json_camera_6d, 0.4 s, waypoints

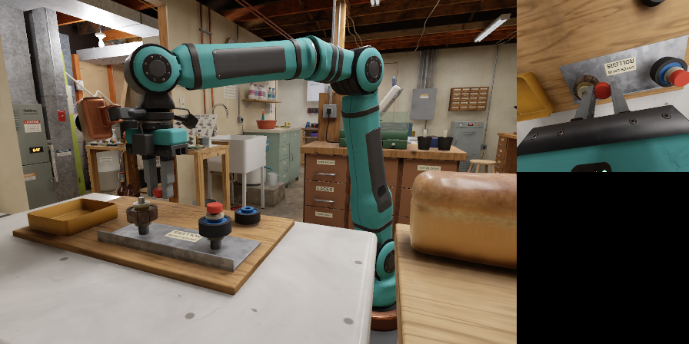R -192 37 575, 1 98 20, 92 7 -40, 27. Camera 206, -1 -98 -19
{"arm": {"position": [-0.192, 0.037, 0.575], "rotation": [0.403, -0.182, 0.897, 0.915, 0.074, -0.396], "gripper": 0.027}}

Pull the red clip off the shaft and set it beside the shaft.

{"arm": {"position": [-0.143, 0.103, 0.582], "rotation": [0.403, -0.181, 0.897, 0.915, 0.072, -0.397], "gripper": 0.000}}
